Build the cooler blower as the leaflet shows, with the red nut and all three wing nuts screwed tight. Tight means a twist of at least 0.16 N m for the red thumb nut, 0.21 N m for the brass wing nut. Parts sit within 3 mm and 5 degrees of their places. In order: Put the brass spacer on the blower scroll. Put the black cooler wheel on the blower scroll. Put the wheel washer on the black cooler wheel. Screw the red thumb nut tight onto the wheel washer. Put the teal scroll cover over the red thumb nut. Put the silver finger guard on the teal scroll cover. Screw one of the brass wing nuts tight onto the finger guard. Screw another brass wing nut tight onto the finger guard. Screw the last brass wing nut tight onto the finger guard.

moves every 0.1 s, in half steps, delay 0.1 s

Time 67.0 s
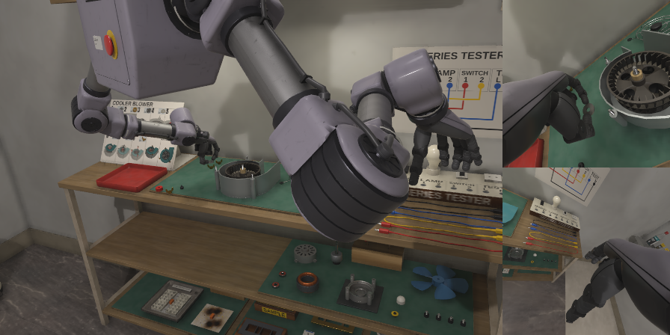C523 R578585432500600500582500557096t515488623i526605624m505606625r484606622l460602603e519548346 L448638607501600503457503410009t515470608i522437610m505455564r488458558l472461552e378567532

L555434489
L583452484
L600478481
L604512478
L593536482
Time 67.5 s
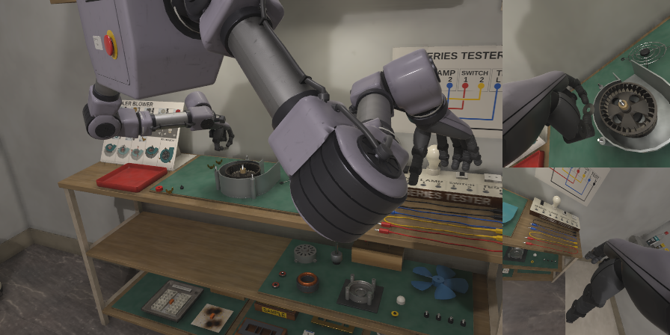C523 R578585432500600500582500557096t515488623i526605624m505606625r484606622l460602603e519548346 L469630603501600502457503410009t515470608i522437610m505455564r488458558l472461552e394578528

L560548487
L529542493
L508526497
L502510501
hold
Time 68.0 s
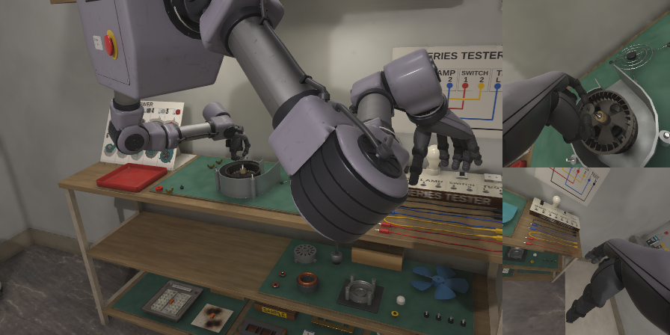C523 R578585432500600500582500557096t515488623i526605624m505606625r484606622l460602603e519548346 L478638601501600502457502410009t515470608i522437610m505455564r488458558l472461552e407583522

hold
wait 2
L500510500
L498520499
L501524498
L500522500
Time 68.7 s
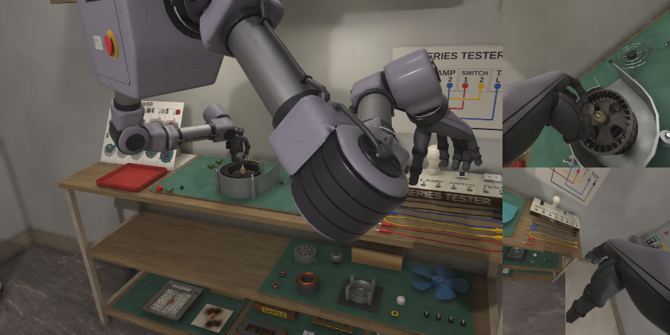C523 R578585432500600500582500557096t515488623i526605624m505606625r484606622l460602603e519548346 L477641601501600502457503410009t515470608i522437610m505455564r488458558l472461552e408583522

L500518500
L500514500
L500512500
L500514500
L500516500
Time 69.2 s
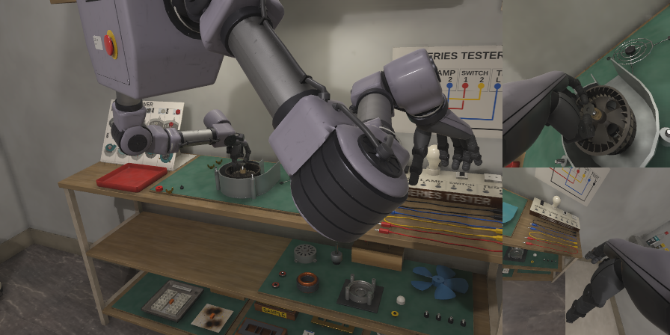C523 R578585432500600500582500557096t515488623i526605624m505606625r484606622l460602603e519548346 L478645601501600502457503410009t515470608i522437610m505455564r488458558l472461552e409584521

L500516500
L500512500
L500510500
Lt502496498
hold
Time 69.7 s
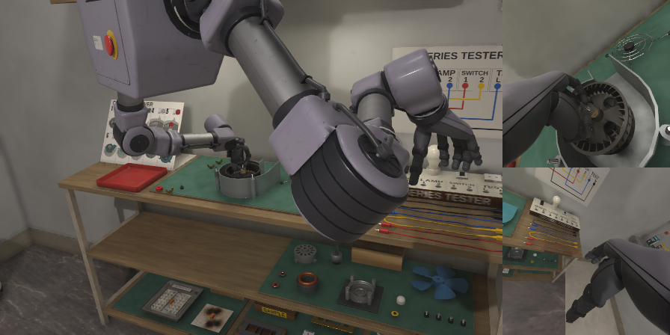C523 R578585432500600500582500557096t515488623i526605624m505606625r484606622l460602603e519548346 L478648601501600502457503410009t515470608i522437610m505455564r488458558l472461552e410584521

hold
Lt501498499i500502499
Lt499500500i500501500
Li500499500
Lt499501500
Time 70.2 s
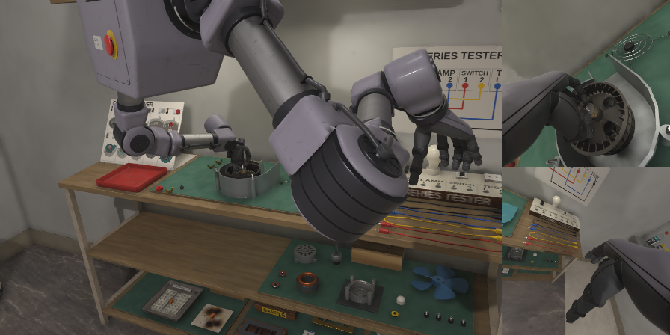C523 R578585432500600500582500557096t515488623i526605624m505606625r484606622l460602603e519548346 L478648601501600502457503410010t515470608i522437610m505455564r488458558l472461552e410584521

Lt500502500i500498500
Li500498500
Lt500505500i500495500m500500502r500501501l500500501
Lt500505500m500501505r500501504l500501504
Lm500500506r500501505l500502505
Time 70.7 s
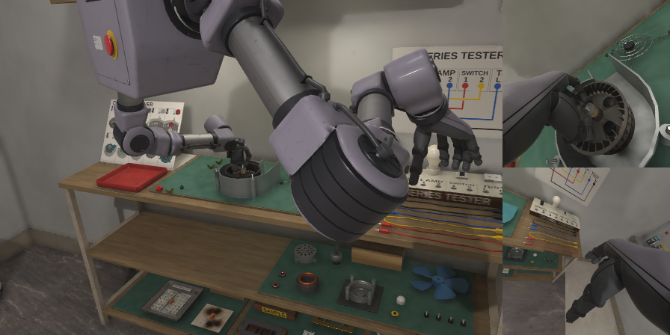C523 R578585432500600500582500557096t515488623i526605624m505606625r484606622l460602603e519548346 L477649601501600502457503410017t515475608i523431610m505456566r488459559l473461553e410584521

Lm500500506r500501506l500501505
Lm500501505l500501504
hold
Lr500500501
Lm500500501r500500501
hold
L500490500
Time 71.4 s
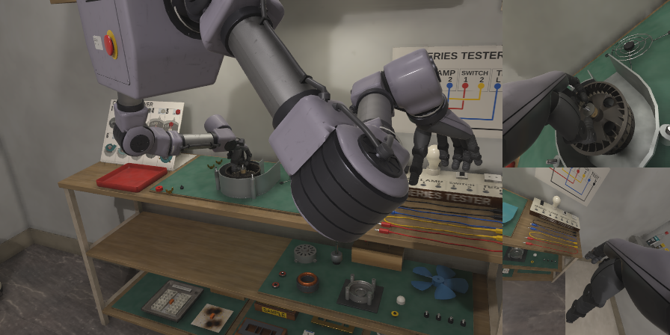C523 R578585432500600500582500557096t515488623i526605624m505606625r484606622l460602603e519548346 L478648601501600502457503410018t515476608i523431610m505457574r489460566l473463559e410584521

L500474500
L500454500
L500440500
L500438500
L500446500
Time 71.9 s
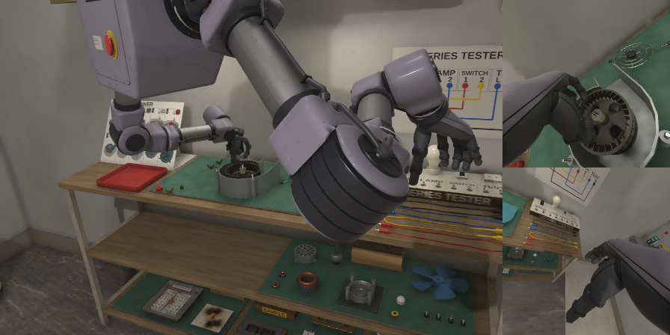C523 R578585432500600500582500557096t515488623i526605624m505606625r484606622l460602603e519548346 L478637601501600502457503410018t515477608i523431610m505457574r489460566l473463559e406583522

L500462500
hold
hold
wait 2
Lt500501501i500499502m500500501
Lt500506508i501491510m500499512
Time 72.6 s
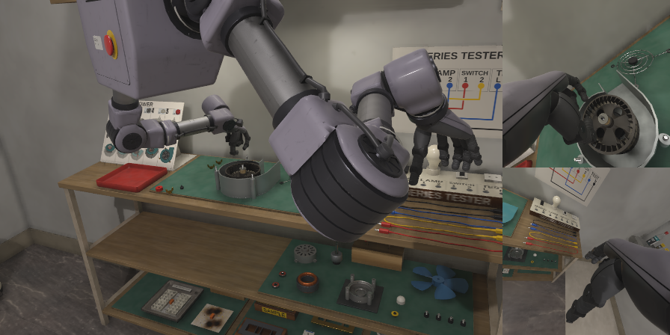C523 R578585432500600500582500557096t515488623i526605624m505606625r484606622l460602603e519548346 L478632601501600502457503410019t515477608i523430610m505457574r489460566l473463559e405582524

Lt500518515i502478515m500489532
Lt500527514i502472512m500460546
Lt500527506i502478504m500441535
Lm500457515
Lt501508498i500495498m500476501
